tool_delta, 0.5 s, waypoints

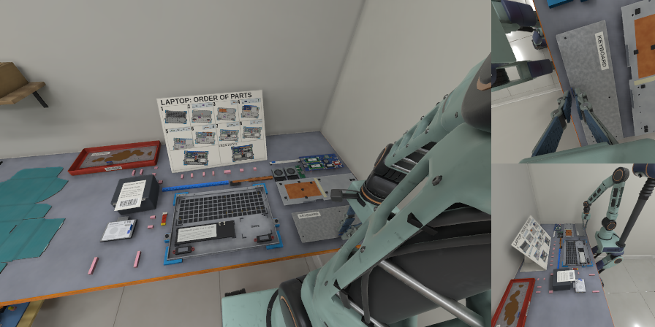R 301 530 259, 1 100 0, -14 0 99, 11. Base. Camera 1384, 0 69 72, 100 0 0

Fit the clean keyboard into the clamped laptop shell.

R500500511500500499500 B500500500
